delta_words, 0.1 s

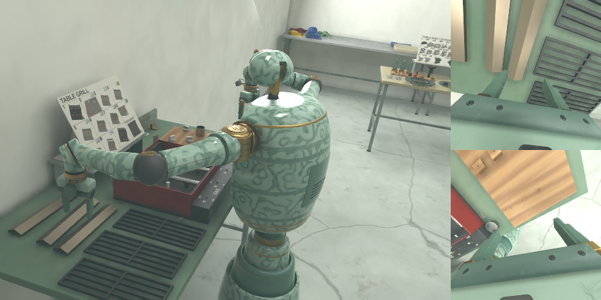R 173 684 1924, -1 100 1, 56 0 83, 110. L -405 794 1147, 1 100 -1, 97 -1 -26, 72. Base. Camera 925, 4 42 91, 100 -10 0

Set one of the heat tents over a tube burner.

R right 0 tipaway 0 L right 0 B493512470
